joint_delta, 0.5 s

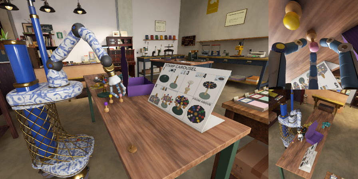R joints 12 40 -26 101 47 35 -94, 534 -257 879, 29 -1 -96, 87 43 26, 33, tips 0 -25 146, 21 13 147, -21 12 146. Torso joints 532. Base. Camera 465 -1096 1191, 19 93 -32, 98 -22 -4

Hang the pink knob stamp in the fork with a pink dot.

R439576420362380670660501t500500500i500500500m500500500 B500500500
